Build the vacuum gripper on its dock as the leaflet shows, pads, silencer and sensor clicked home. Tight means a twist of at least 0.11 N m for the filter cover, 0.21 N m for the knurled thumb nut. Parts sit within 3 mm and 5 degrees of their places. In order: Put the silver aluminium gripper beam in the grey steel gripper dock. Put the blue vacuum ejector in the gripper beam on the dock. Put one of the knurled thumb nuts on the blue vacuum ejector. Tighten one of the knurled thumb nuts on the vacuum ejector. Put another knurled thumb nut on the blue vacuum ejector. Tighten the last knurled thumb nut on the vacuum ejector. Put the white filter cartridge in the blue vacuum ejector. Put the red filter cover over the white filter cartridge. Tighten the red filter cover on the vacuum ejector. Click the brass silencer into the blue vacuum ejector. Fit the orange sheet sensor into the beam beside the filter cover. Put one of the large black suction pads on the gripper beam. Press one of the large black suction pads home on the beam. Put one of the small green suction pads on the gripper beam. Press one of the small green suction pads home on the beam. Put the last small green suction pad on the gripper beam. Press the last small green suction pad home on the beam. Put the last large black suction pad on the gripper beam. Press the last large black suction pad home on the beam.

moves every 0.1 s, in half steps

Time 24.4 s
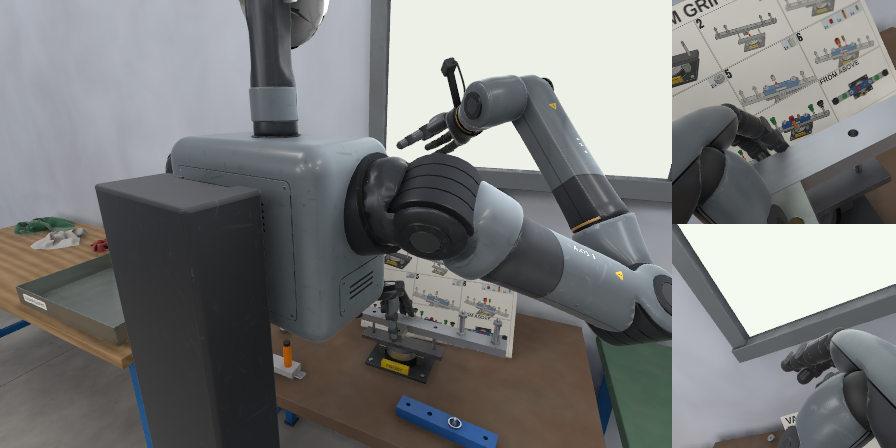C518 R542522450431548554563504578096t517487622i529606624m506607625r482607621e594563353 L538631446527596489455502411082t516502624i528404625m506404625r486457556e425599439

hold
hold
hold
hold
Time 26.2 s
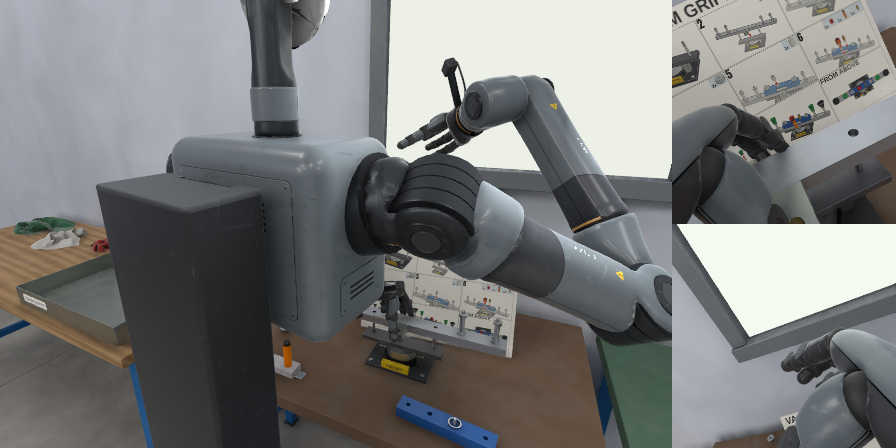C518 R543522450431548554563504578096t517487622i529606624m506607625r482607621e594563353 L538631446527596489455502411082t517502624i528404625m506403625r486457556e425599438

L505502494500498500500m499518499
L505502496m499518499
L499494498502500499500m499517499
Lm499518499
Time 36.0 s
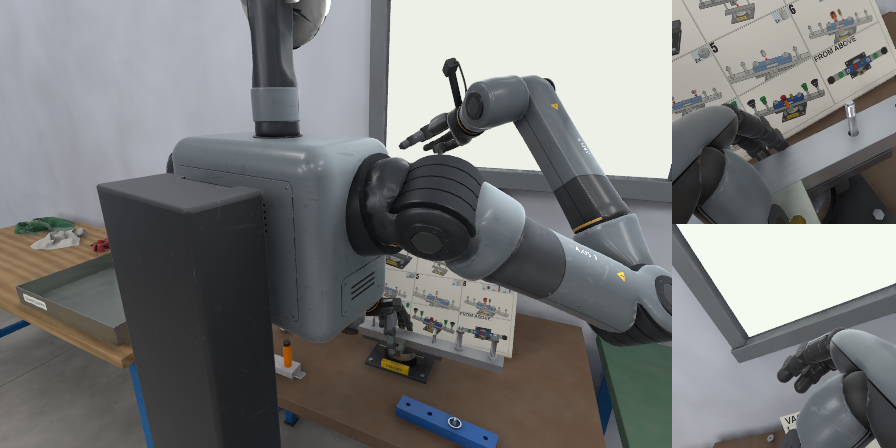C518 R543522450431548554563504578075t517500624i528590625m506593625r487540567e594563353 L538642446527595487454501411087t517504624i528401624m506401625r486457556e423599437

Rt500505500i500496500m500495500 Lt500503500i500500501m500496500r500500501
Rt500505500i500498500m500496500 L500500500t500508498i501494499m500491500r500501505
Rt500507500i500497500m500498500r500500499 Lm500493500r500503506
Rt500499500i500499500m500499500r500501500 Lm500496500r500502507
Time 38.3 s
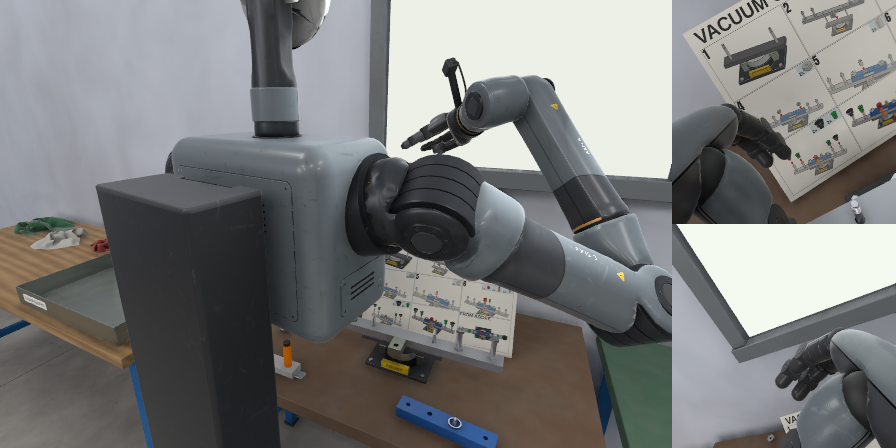C518 R543522450431548554563504578060t517509624i527585625m506585625r487540567e594563353 L513623472521597491457501410078t517502624i528410625m506405625r487460567e404588447

L453490592504496507500t500490500i499510500m500512500
L458494594502498508500t500489500i499511500m500512500
L461498598502498506500t500489500i500505500m500511500
L465500598504498505500i500504500m500505500
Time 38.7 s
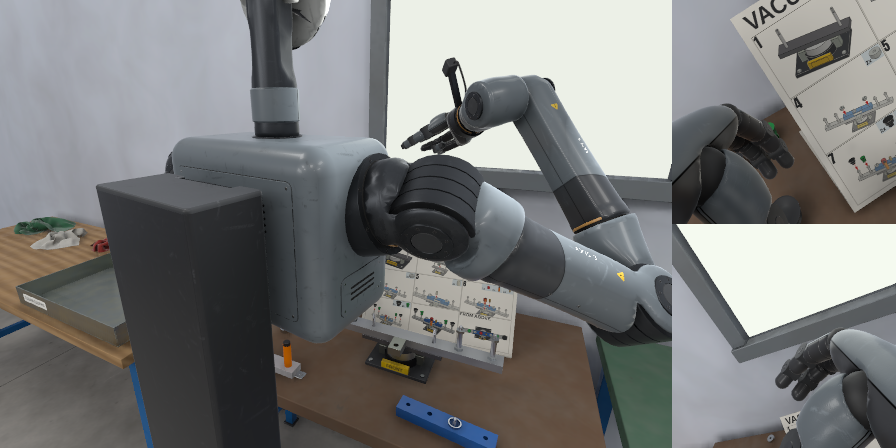C518 R543522450431548554563504578060t517509624i527585625m506585625r487540567e594563353 L504622493516598493458500409053t517489624i527420625m506419625r487460567e398580453

L470502599504496505500t500497500m500503500e495470533
L472504601504496505500t500498500
L477506601504498505500t500496499i500503499m500504499r500500499
L479510601502498508500t499500500i500501500m500501500r500499500
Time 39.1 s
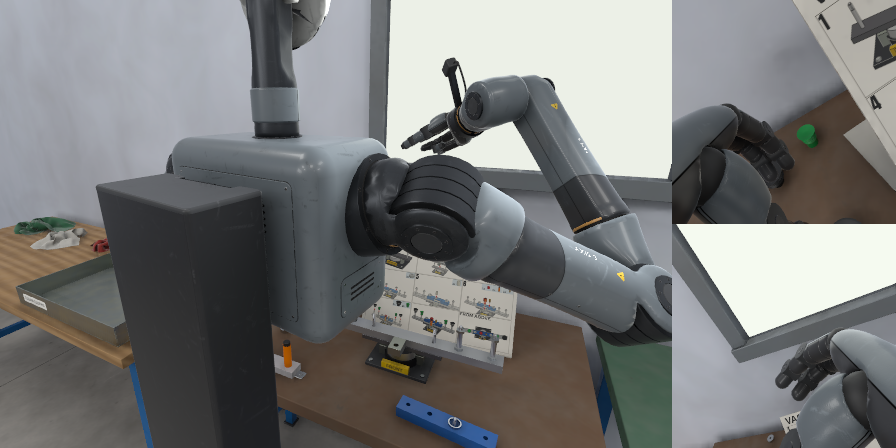C518 R543522450431548554563504578060t517509624i527585625m506585625r487540567e594563353 L498624515512599495460500409045t517484623i526423624m506422624r487460566e398574460

L483512601502496508500t499500500i500499500r500499500
L487514600504498505500t500501500r500500501
L489518600504498505500i500499500
L491522601504498505500
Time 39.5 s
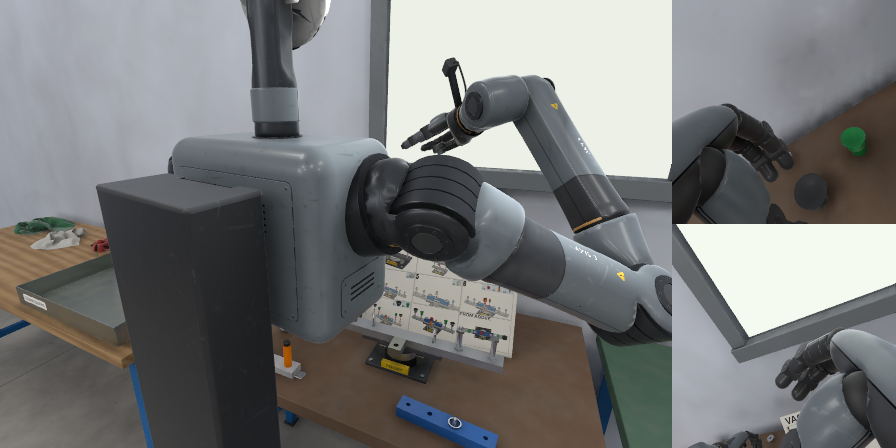C518 R543522450431548554563504578060t517509624i527585625m506585625r487540567e594563353 L495628538507600497461500408047t517485623i526421625m506422625r487460567e405572467

L494526598504498505500
L498530597504496505500
L501538594504496507500
L504548589504498507500
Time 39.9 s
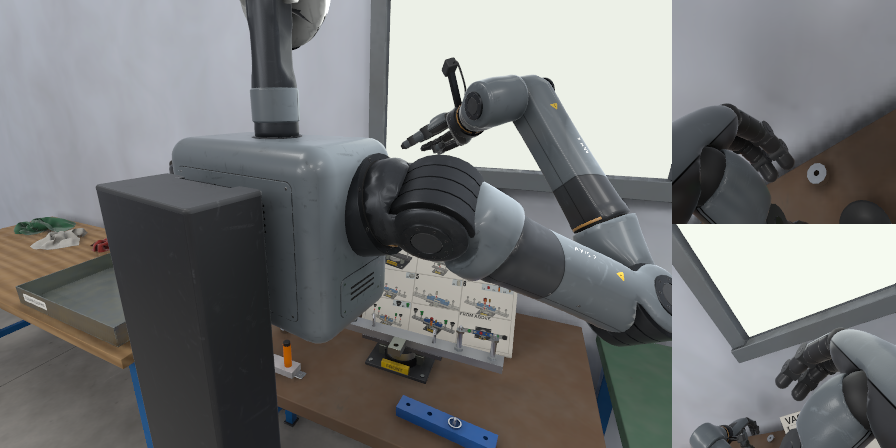C518 R543522450431548554563504578060t517509624i527585625m506585625r487540567e594563353 L495635559503600498463499407047t517485623i526421625m506422625r487460567e418572474

L505554572504498505500
L504556549503498503500
L502548527503500503500
L500534508503500503500
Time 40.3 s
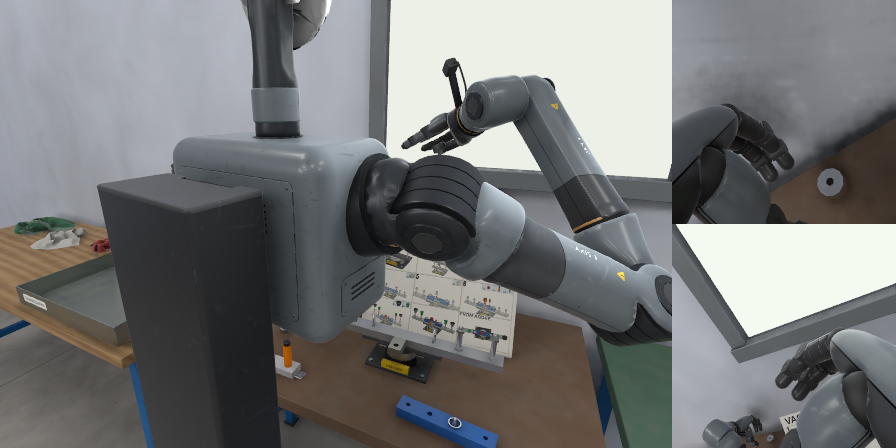C518 R543522450431548554563504578060t517509624i527585625m506585625r487540567e594563353 L495646569500600499464499407047t517485623i526421625m506422625r487460567e433573477

L502520499
hold
L502502499
L500502500
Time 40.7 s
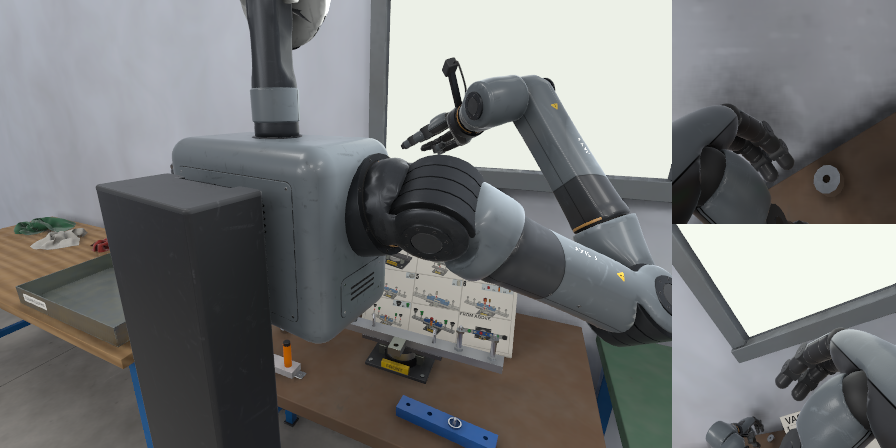C518 R543522450431548554563504578060t517509624i527585625m506585625r487540567e594563353 L496648568500600500464500407047t517485623i526421625m506422625r487460567e436574477

hold
hold
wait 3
L502500499
hold
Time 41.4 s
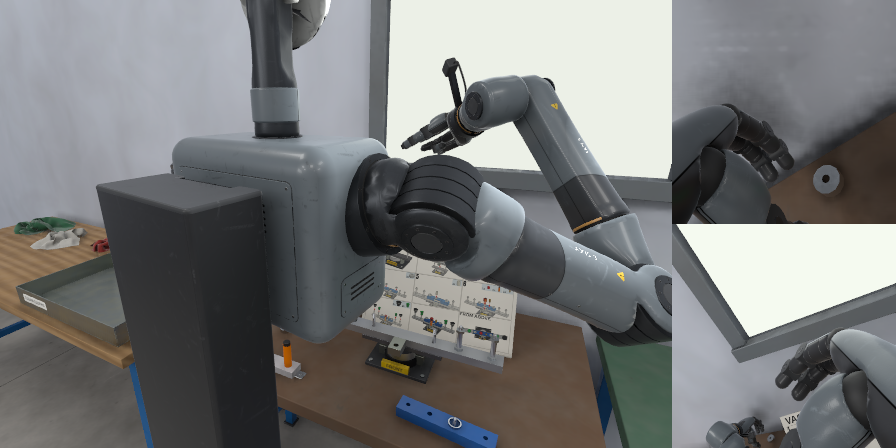C518 R543522450431548554563504578060t517509624i527585625m506585625r487540567e594563353 L496648568500600500464500407047t517485623i526421625m506422625r487460567e436574477

hold
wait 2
R498500501499500504500
R494504502499500511500e498502494
R488508502498500520500e498502488
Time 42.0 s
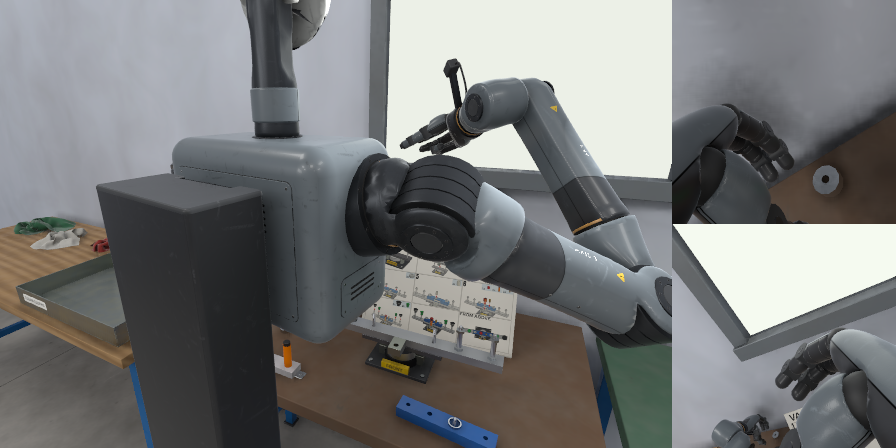C518 R542522450428544553562508578060t517509624i527585625m506585625r487540567e594563352 L496648568500600500464500407047t517485623i526421625m506422625r487460567e436574477

R484510501494500529500e497502484
R482514501491502540500e495504478
R480516504490504549500e494506475
R478518503487504558500e493508471
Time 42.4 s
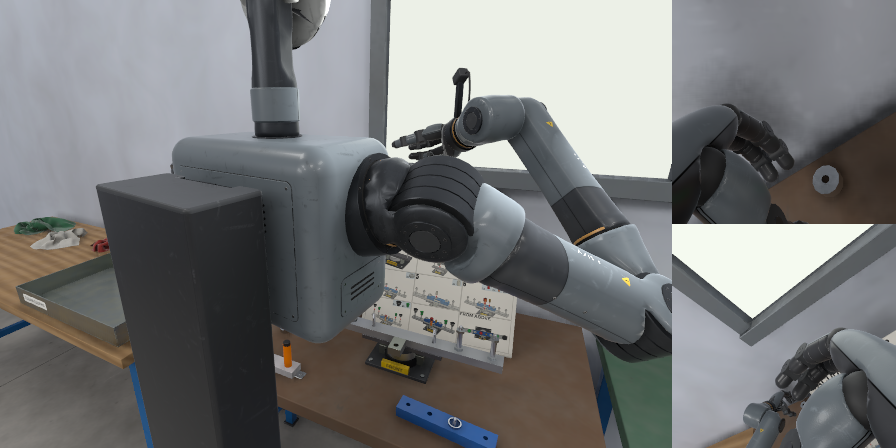C518 R537524451418523553557533575060t517509624i527585625m506585625r487540567e593564348 L496648568500600500464500407047t517485623i526421625m506422625r487460567e436574477

R478518503483504568500e492508467
R482522503480506577500e489506464
R487524504474510587500e489506457
R495528504468512593500e488504455
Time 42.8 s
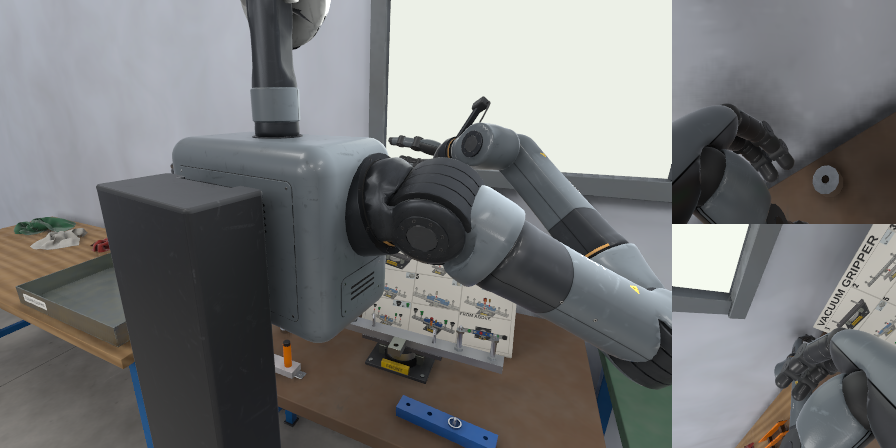C518 R534527452420482558529573563060t517509624i527585625m506585625r487540567e591565340 L496648568500600500464500407047t517485623i526421625m506422625r487460567e436574477

R504532505464516601500e486504454
R512540507460518608500e485502450
R523550506456522616500e484498448 L500500500
R533562505451526620500e482496449
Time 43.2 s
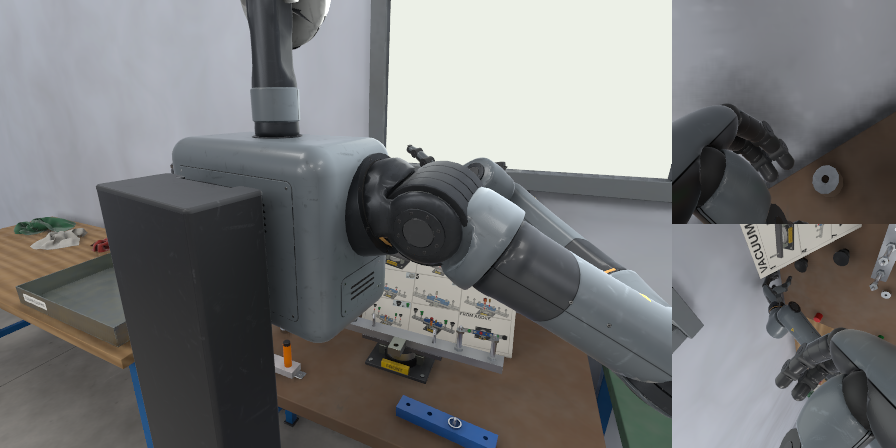C518 R539536454462452579465586536060t517509624i527585625m506585625r487540567e588566329 L496648568500600500464500407047t517485623i526421625m506422625r487460567e436574477

R540576500450530624500e480492450
R545590497450534624500e480492450
R549606489449538627500
R548616479450542624500
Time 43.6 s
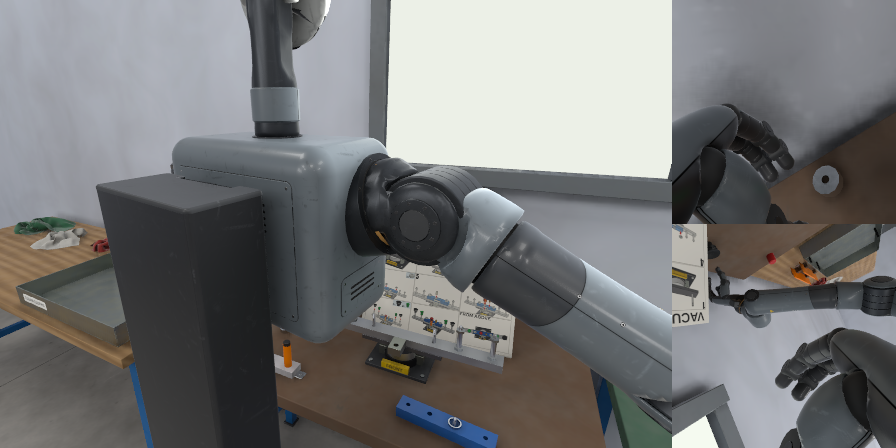C518 R551558453523481595411535529060t517509624i527585625m506585625r487540567e583564318 L496648568500600500464500407047t517485623i526421625m506422625r487460567e436574477

R544628468451548622500
R540638452453552619500e482476455
R534640439455558614500e483476457
R526636429459562607500e484474463
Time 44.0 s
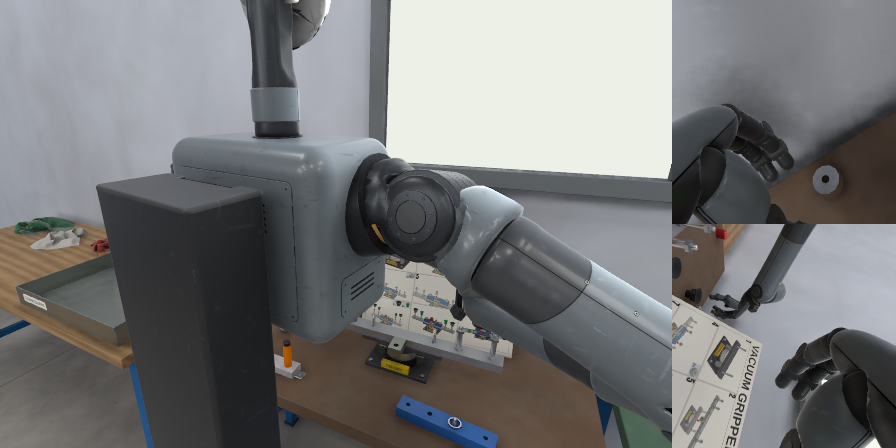C518 R560590442548548574428473564060t517509624i527585625m506585625r487540567e579560308 L496648568500600500464500407047t517485623i526421625m506422625r487460567e436574477

R519632417460564596500e486472467
R512626409464566586500e486472469
R504618403467568577500e488474474
R499604402469566564500e489478478
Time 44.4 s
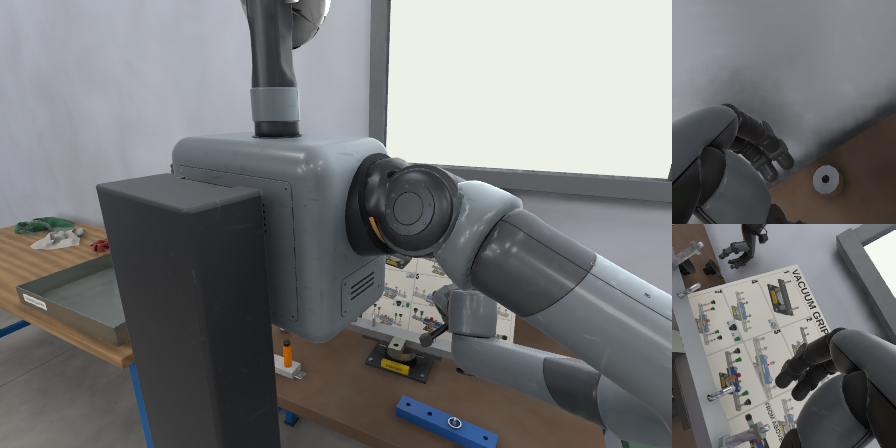C518 R561618420530589535490467594060t517509624i527585625m506585625r487540567e575554301 L496648568500600500464500407047t517485623i526421625m506422625r487460567e436574477

R495590401471562555500e490478480
R490576407474558546500e493478483
R489560416479550534500e494480487
R490548426481542527500e493486492
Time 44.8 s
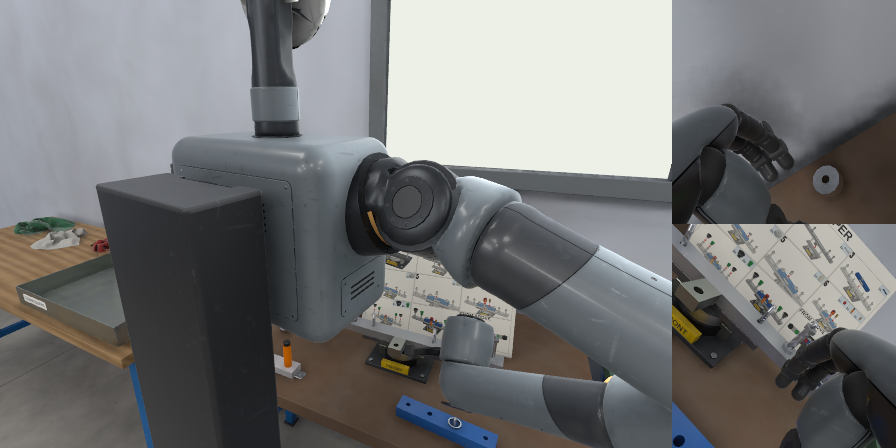C518 R559633401511599511533486593060t517509624i527585625m506585625r487540567e573550297 L496648568500600500464500407047t517485623i526421625m506422625r487460567e436574477

R492538440483536520500e498490492
R492526454488526514500e499492496
R495516470492516509500e499494498
R497508484495508504500
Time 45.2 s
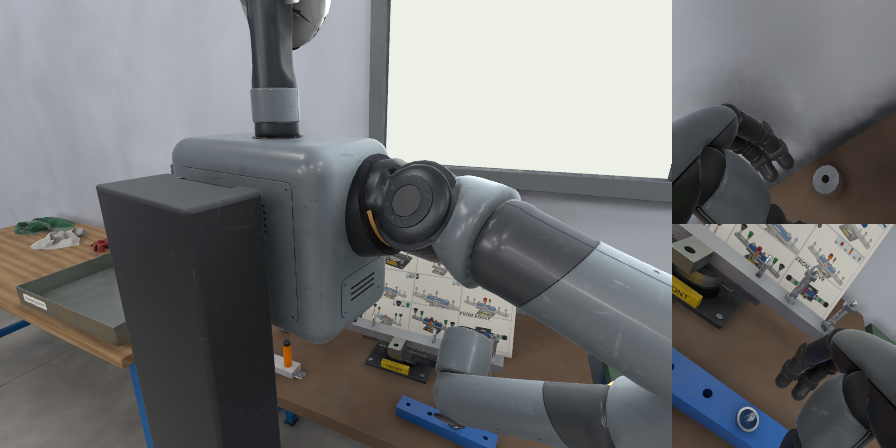C518 R557639390500600500553500585060t517509624i527585625m506585625r487540567e573548296 L496648568500600500464500407047t517485623i526421625m506422625r487460567e436574477

hold
hold
hold
R497512509
R491526517
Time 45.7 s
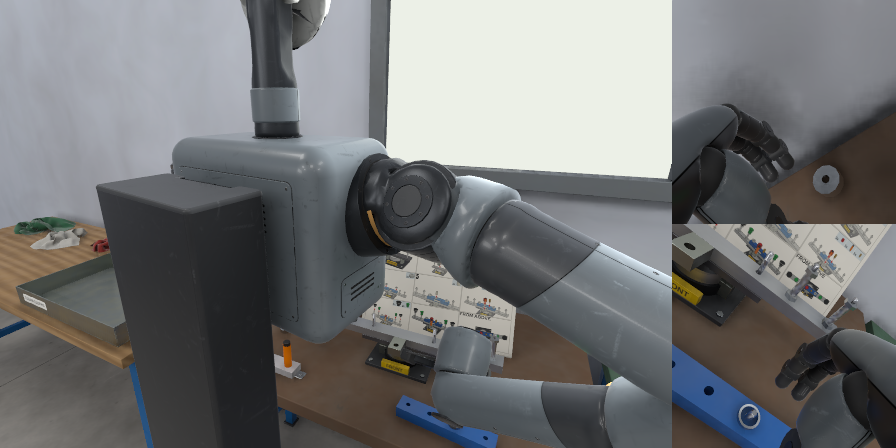C518 R557640391500600500554500584060t517509624i527585625m506585625r487540567e572549296 L496648568500600500464500407047t517485623i526421625m506422625r487460567e436574477

R488534522
R487536525502500499500
R487538525
R488538522
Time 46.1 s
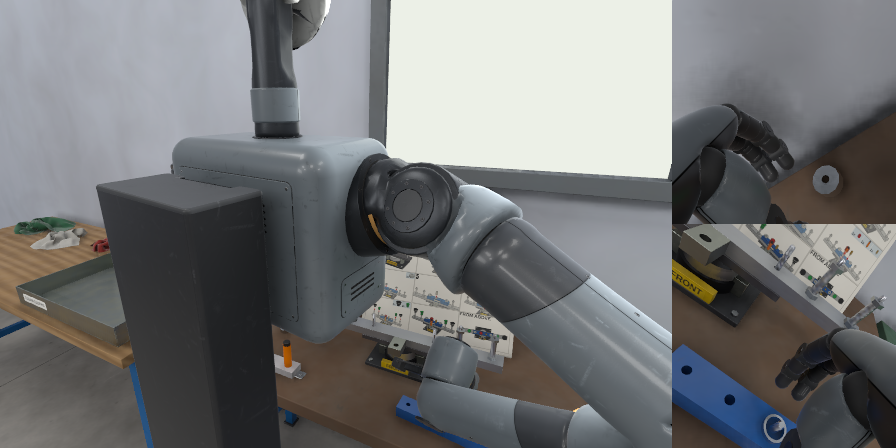C518 R554648396500600500554500584060t517509624i527585625m506585625r487540567e568562298 L496648568500600500464500407047t517485623i526421625m506422625r487460567e436574477

R492538515
R498536507
R499530502e497516509
R500520500
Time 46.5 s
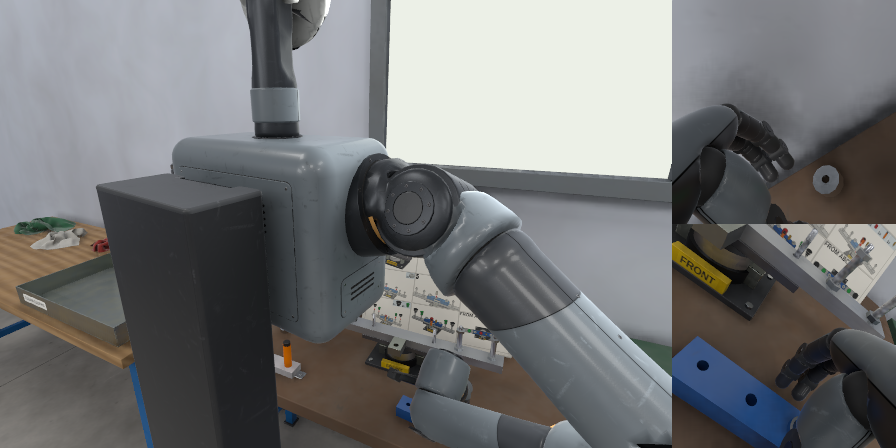C518 R553656398500600500554500584060t517509624i527585625m506585625r487540567e565568301 L496648568500600500464500407047t517485623i526421625m506422625r487460567e436574477

R501510498
R500502500
hold
R500500500t500502500i500498500m500497500
Rt500507500i499492500m500492500
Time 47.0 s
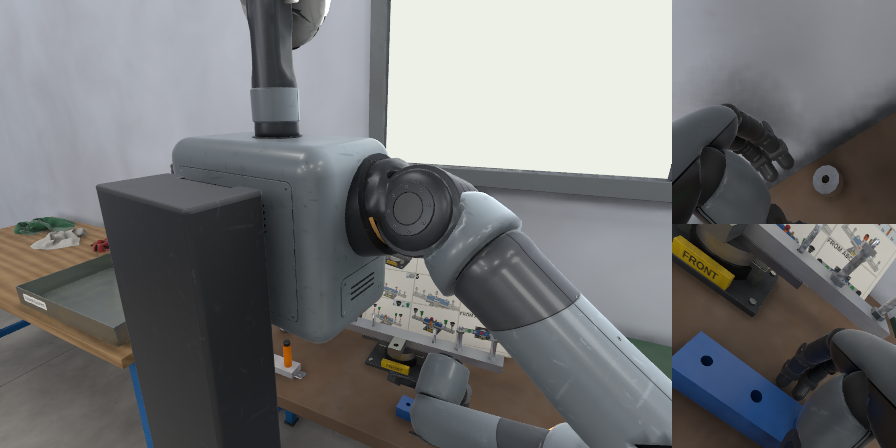C518 R553657398500600501554499584060t517509624i527585625m506585625r487540567e565568301 L496648568500600500464500407047t517485623i526421625m506422625r487460567e436574477

Rt500511500i499489500m500488500
Rt500511500i499488500m500488500
Rt500510500i499488500m500488500
Rt500510500i499494500m500500499
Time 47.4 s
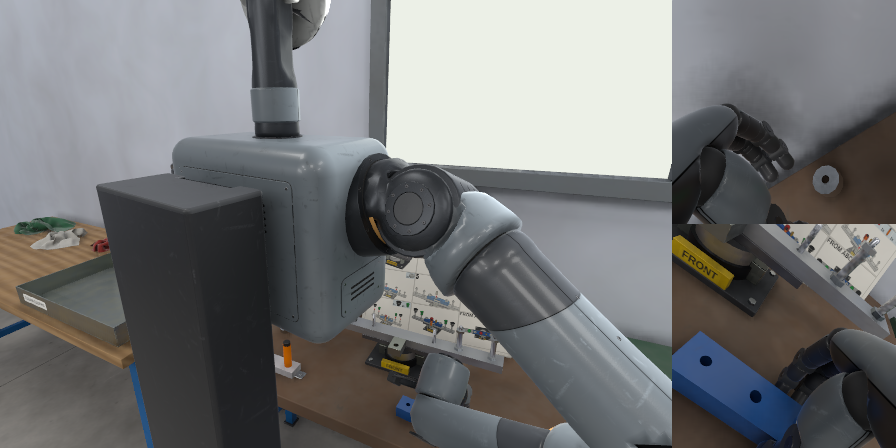C518 R553657398500600501554499584037t517519624i526572625m506572625r487540567e565568301 L496648568500600500464500407047t517485623i526421625m506422625r487460567e436574477

Rt500505499i500497499m500497499
Rt501518495i499492497m500492496r500500498
Rt503529491i499485496m500484495r500500497
Rt503532489i499483495m500483494
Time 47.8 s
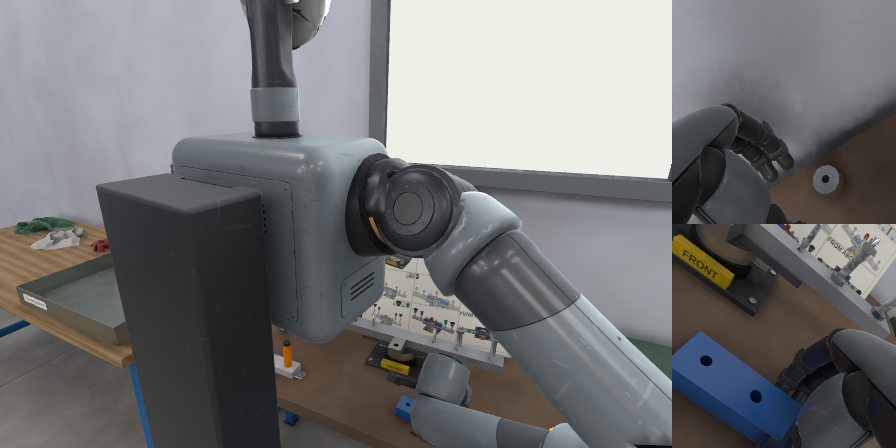C518 R553657398500600500554500584034t517521623i526572625m506572624r487540565e565568301 L496648568500600500464500407047t517485623i526421625m506422625r487460567e436574477

Rt503533489i498481495m500482494r500500497
Rr500500497
Rr500500497
Rr500500497
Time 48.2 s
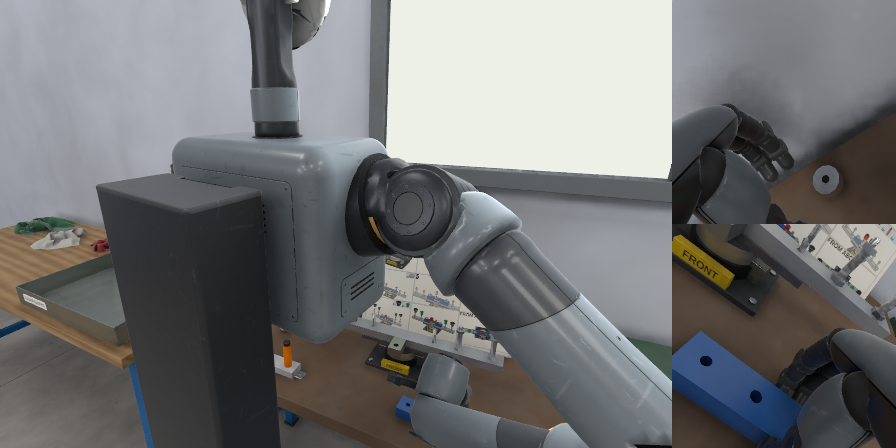C518 R553657398500600501554499584034t517521624i526571625m506571624r487540561e565568301 L496648568500600500464500407047t517485623i526421625m506422625r487460567e436574477

hold
R500498500t504533489r500501497
R500488500500498500500
R500480500500494500500
R500478500500484500500r500501499
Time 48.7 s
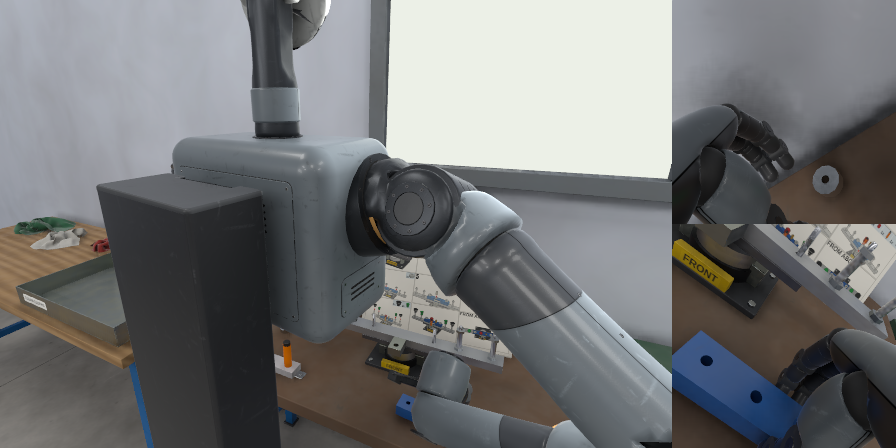C518 R553656398500600500552500585034t517521624i526571625m506571625r487541558e566567301 L496648568500600500464500407047t517485623i526421625m506422625r487460567e436574477

R500480500500474500500
R500484500500468500500
R501486502500464500500r500501499
R501484502500462500500
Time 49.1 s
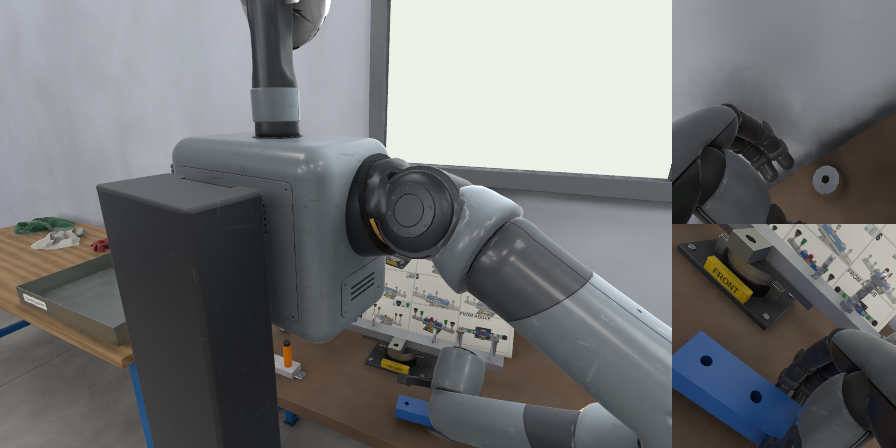C518 R553653398500600500535500594034t517521624i526571625m506571625r487542557e573560302 L496648568500600500464500407047t517485623i526421625m506422625r487460567e436574477

R498482501500462500500
R498482501500462500500
R500484500500464500500
R501484502500464500500
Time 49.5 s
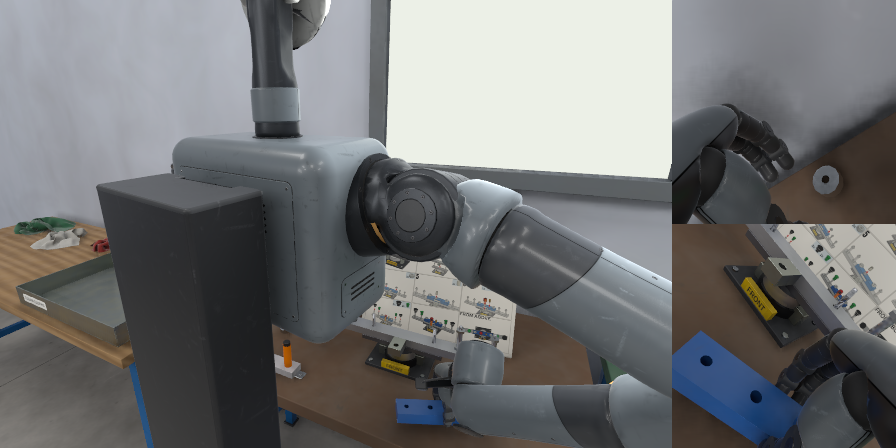C518 R553649398500600501503499600034t517521624i526571625m506571625r486542557e580552305 L496648568500600500464500407047t517485623i526421625m506422625r487460567e436574477

R499482502500464500500
R499480502500462500500
R499482502500462500500
R499482502500462500500
